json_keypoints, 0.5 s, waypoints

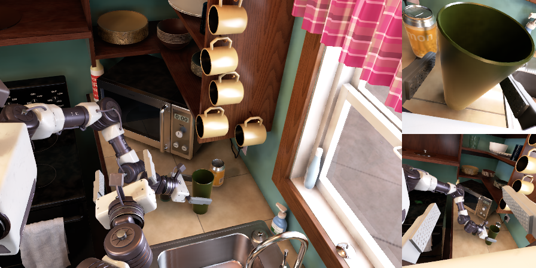R 389 -79 634, -9 99 -7, 90 11 41, 104. L 636 334 103, 88 21 -42, 23 -97 0, 104. Camera 454 -755 1287, 11 76 -64, 99 -9 6
{"right": {"points": [399.1, -198.6, 642.6, 332.4, -86.2, 608.6, 444.6, -72.6, 659.7]}, "left": {"points": [529.5, 309.3, 152.9, 650.0, 274.2, 103.1, 621.1, 394.7, 102.5]}}

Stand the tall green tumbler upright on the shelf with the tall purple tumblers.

{"right": {"points": [399.4, -198.5, 642.5, 332.8, -86.1, 608.5, 444.9, -72.5, 659.6]}, "left": {"points": [529.2, 309.5, 153.4, 644.9, 294.7, 103.5, 625.7, 374.6, 103.1]}}
